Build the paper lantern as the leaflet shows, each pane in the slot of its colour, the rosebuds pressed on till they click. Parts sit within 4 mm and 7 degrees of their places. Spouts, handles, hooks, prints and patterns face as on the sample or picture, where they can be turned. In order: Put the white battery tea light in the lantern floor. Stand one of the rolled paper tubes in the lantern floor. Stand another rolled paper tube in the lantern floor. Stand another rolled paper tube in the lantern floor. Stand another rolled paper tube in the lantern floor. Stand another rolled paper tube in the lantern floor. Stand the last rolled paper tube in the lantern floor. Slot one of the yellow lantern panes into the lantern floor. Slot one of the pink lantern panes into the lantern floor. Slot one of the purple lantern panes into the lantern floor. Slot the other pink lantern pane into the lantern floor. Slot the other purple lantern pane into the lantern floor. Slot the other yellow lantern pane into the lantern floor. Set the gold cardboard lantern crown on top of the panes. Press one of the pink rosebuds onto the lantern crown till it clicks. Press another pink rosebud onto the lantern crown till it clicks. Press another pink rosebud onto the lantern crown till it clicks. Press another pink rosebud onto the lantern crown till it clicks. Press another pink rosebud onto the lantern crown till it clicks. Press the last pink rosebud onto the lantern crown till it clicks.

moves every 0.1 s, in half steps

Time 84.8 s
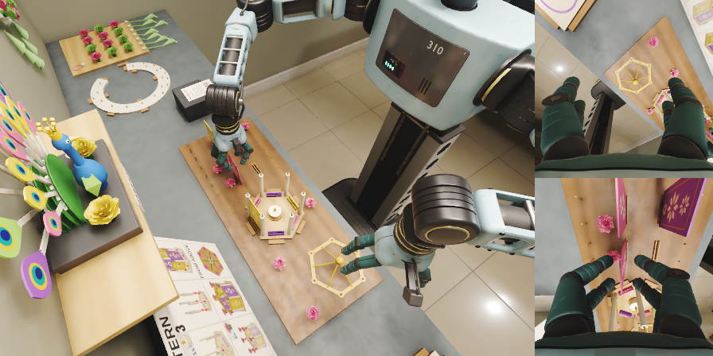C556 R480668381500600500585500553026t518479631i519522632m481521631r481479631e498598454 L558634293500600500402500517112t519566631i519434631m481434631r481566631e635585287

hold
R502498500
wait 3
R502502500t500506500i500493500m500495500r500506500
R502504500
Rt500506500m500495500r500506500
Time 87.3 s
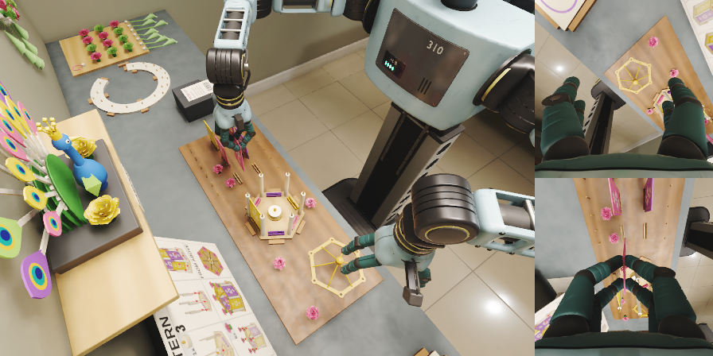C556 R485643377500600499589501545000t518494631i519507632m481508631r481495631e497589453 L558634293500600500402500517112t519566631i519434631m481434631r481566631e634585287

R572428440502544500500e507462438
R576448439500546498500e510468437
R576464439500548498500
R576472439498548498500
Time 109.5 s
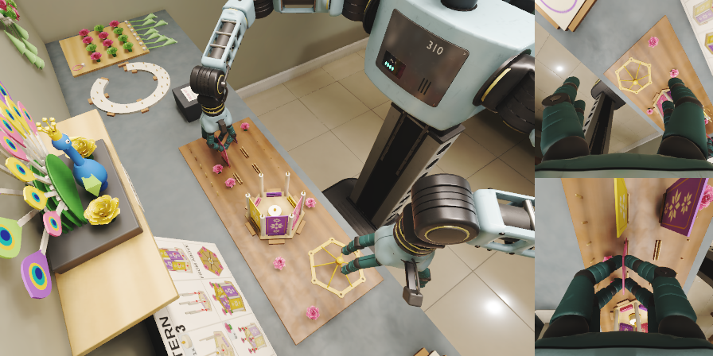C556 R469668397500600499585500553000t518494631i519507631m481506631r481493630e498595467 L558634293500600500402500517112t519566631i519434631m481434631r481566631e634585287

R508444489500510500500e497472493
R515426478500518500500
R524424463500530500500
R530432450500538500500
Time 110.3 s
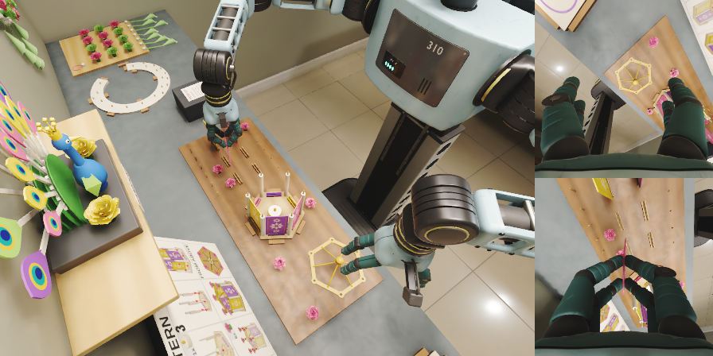C556 R477648383499600500598501519000t518494631i519507631m481506631r481493631e497586458 L558634293500600500402500517112t519566631i519434631m481434631r481566631e634585287

R537460443500548500500
R537460441500546500500
R537462441500546500500
R537462441498546500500
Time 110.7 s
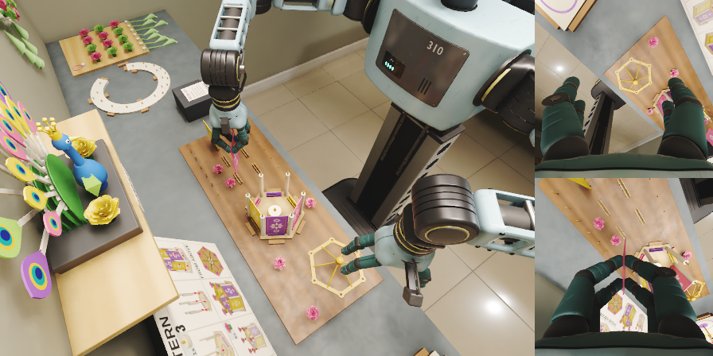C556 R484641373500600500600500490000t518494631i519507631m481506631r481493631e498583448 L558634293500600500402500517112t519566631i519434631m481434631r481566631e634585287

R537462443498546500500
R537464443500546500500
R532472448500542500500
R529482456500536500500
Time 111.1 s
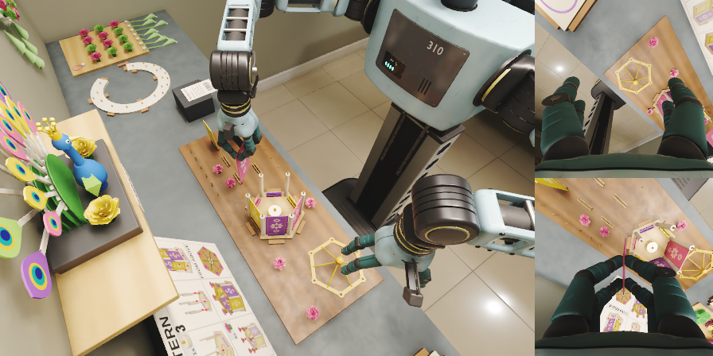C556 R489636364500600501594500466000t518494631i519507631m481506631r481493631e500580438 L558634293500600500402500517112t519566631i519434631m481434631r481566631e634585287

R520498473498524500500
R510512487
R502516500
hold
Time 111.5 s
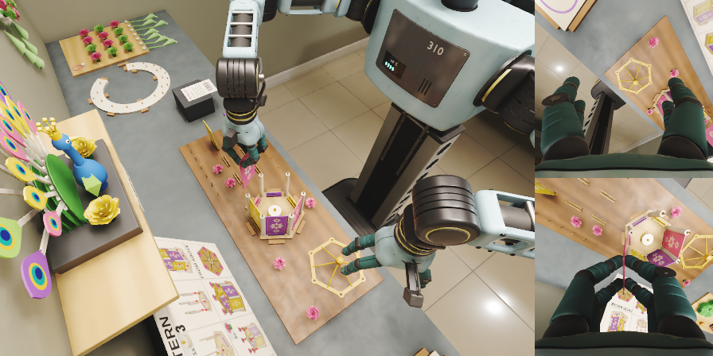C556 R492636358500600500589500454000t518494631i519507631m481506631r481493631e501581435 L558634293500600500402500517112t519566631i519434631m481434631r481566631e634585287

hold
R502500502500500500500
hold
R502500502
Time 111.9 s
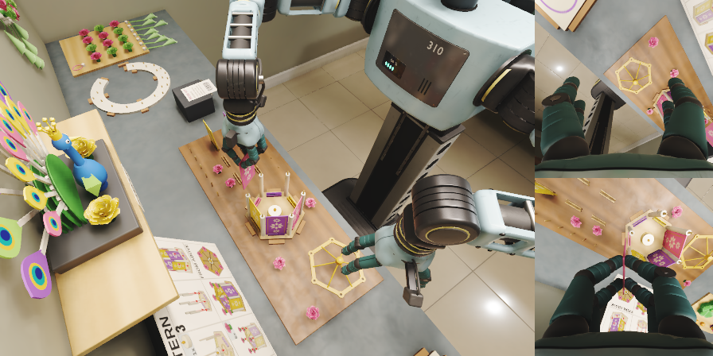C556 R492637359500600500589500454000t518494631i519507631m481506631r481493631e501581435 L558634293500600500402500517112t519566631i519434631m481434631r481566631e635585287

R504510503500500502500
R508526501501500504500
R514554498503498505500
R519578495503498505500
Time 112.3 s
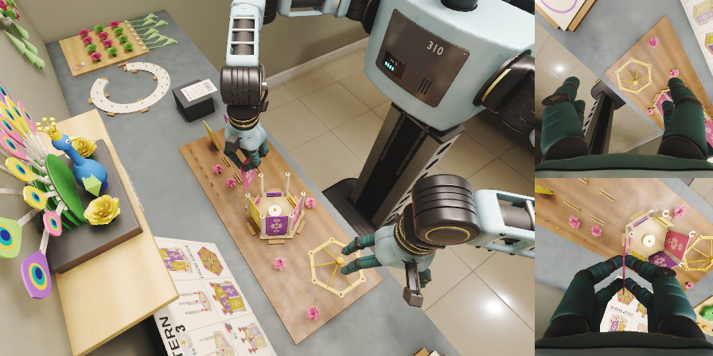C556 R493641358498600501589502454000t518494631i519507631m481506631r481493631e501582434 L558634293500600500402500517112t519566631i519434631m481434631r481566631e635585287

R521596493
R519602493
R515586496
R508562501
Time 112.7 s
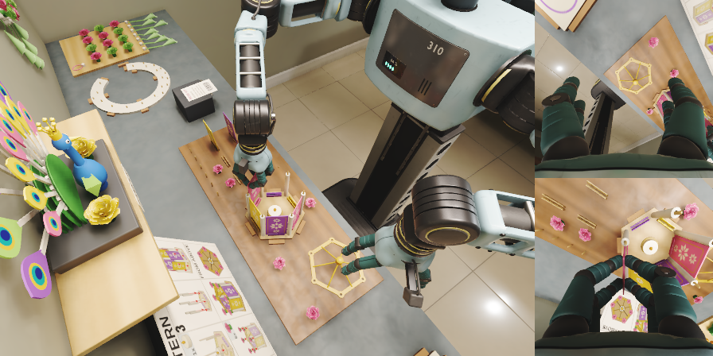C556 R496658357497600503589504454000t518494631i519507631m481506631r481493631e501590431 L558634293500600500402500517112t519566631i519434631m481434631r481566631e635585287

R504534503
hold
hold
hold
hold
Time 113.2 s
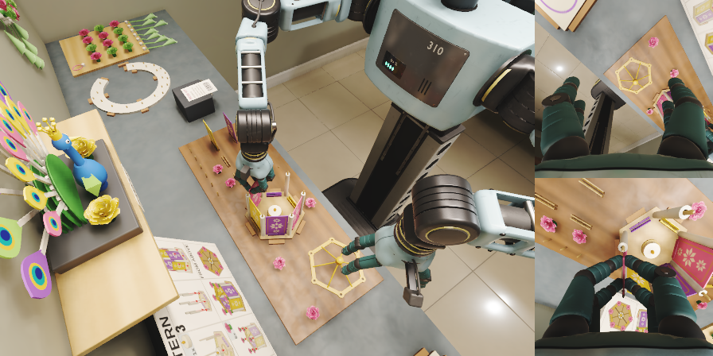C556 R497662357497600502589504454000t518494631i519507631m481506631r481493631e502592431 L558634293500600500402500517112t519566631i519434631m481434631r481566631e635585287

hold
hold
R501500504
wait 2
R499506504t500510495i500485493m500486493r500513493
R499512504t500508496i500488495m500489495r500510495
R499520504t500507497i500490496m500491496r500507496
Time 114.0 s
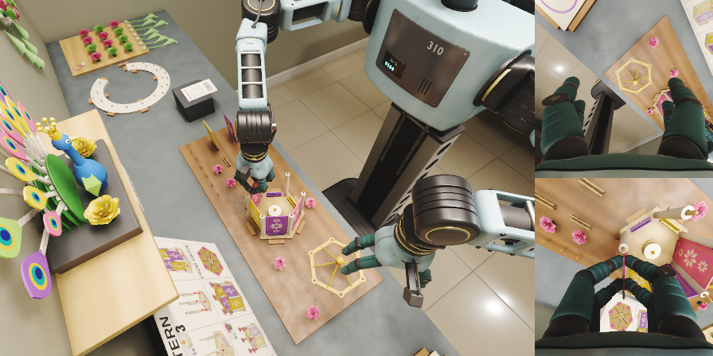C556 R497663357497600502589504454000t518494631i519507631m481506631r481493630e502592431 L558634293500600500402500517112t519566631i519434631m481434631r481566631e635585287

R499520504t500505497i500492496m500493497r500506497
R499514504t500505498i500493497m500494498r500505498
Rt500504498m500495498r500505498
Ri500494497m500496498r500504498
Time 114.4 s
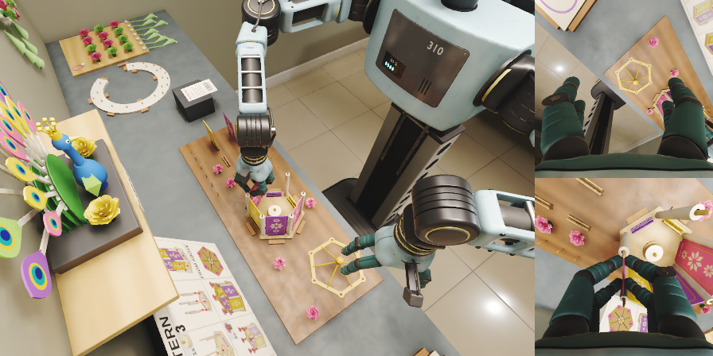C556 R496666357497600502589504454000t518493631i519507631m481507631r481492631e502594431 L558634293500600500402500517112t519566631i519434631m481434631r481566631e635585287

Rt500504499i500494498
Ri500495498m500496499
Rt500503499i500496499m500497499r500503499
R502498502t500501500i500498500m500499500r500501500
R502494502t500499500i500501500m500501500r500499500
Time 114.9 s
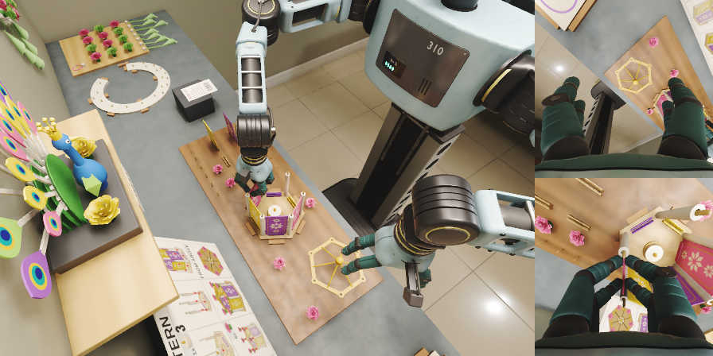C556 R496666357497600502589504454000t518493632i519508632m481507632r481492631e502594431 L558634293500600500402500517112t519566631i519434631m481434631r481566631e635585287

R502488502t500497500i500503500m500503500r500497500
R502480502t500495499i500505499m500505499r500495499
R501458504t500486499i500513499m500513499r500487500e498474502
R499436506500498500500t500488499i500511499r500490500
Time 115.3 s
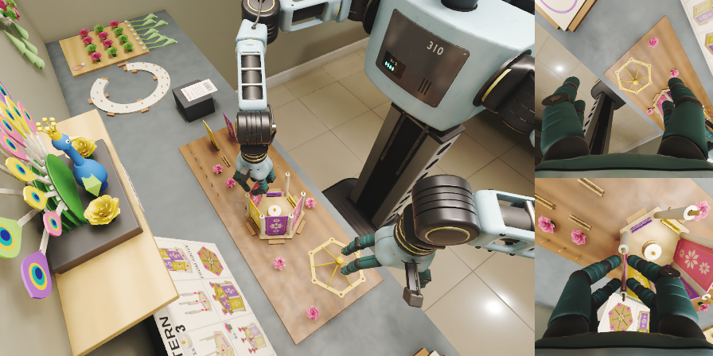C556 R496663357497600502589504454011t518487631i519514631m481513631r481486630e501592431 L558634293500600500402500517112t519566631i519434631m481434631r481566631e635585287

R494426523500490500500t500492500
R487434543500482500500t500498500i500503500
R479460570500470500500
R472488591500462498500
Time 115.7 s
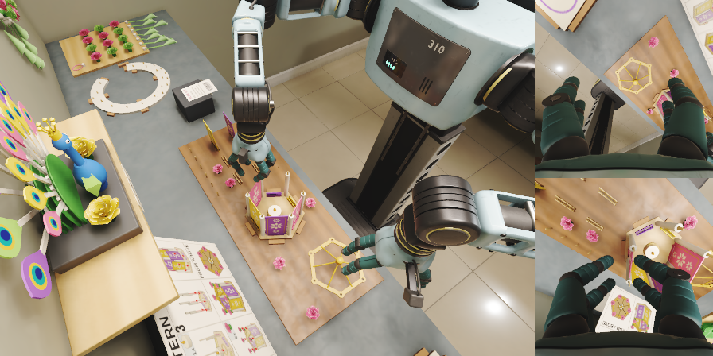C556 R495652363496600501593504463026t518479631i519521631m481521631r481480631e499586438 L558634293500600500402500517112t519566631i519434631m481434631r481566631e635585287

R466506602502456498500
R466514606503454496500
R466516606503454496500
R468516606500454498500
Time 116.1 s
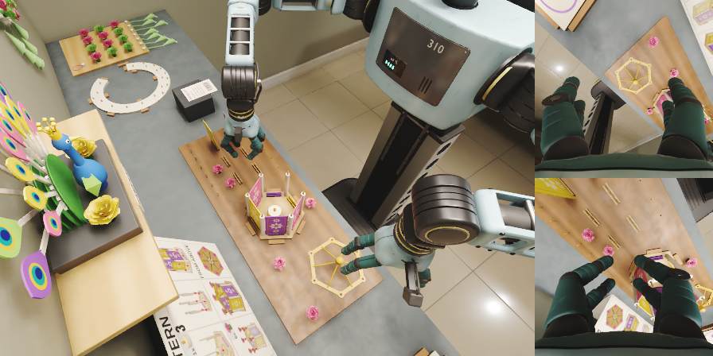C556 R488653380498600501599502490026t518479631i519521631m481521631r481479631e497586455 L558634293500600500402500517112t519566631i519434631m481434631r481566631e635585287

R468516606500456498500
R468516604500454498500
R468516604502454498500
R468516604502454498500
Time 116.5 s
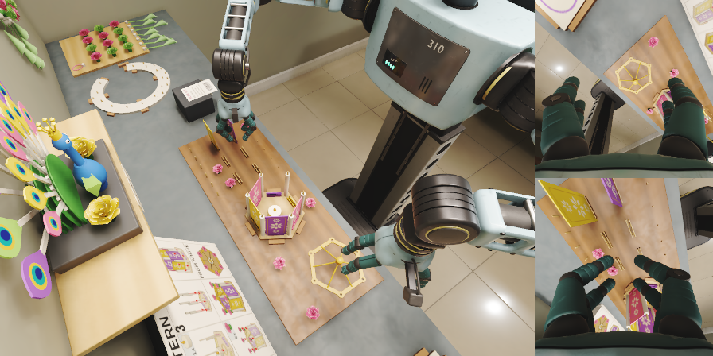C556 R482656399499600500598501517026t518479631i519521631m481521631r481479631e500588472 L558634293500600500402500517112t519566631i519434631m481434631r481566631e635585287

R468516604500454498500
R468516604500456498500
R469518596500458500500
R473522585500462500500
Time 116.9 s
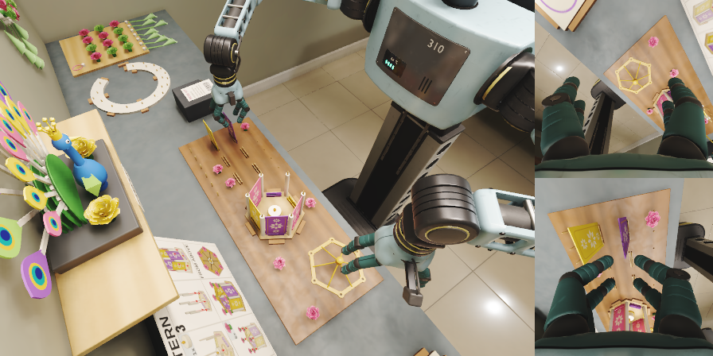C556 R476659416500600500590500543026t518479631i519521631m481521631r481479631e505590487 L558634293500600500402500517112t519566631i519434631m481434631r481566631e635585287

R483530558500474500500
R491536531502486500500
R498536512
R500530502
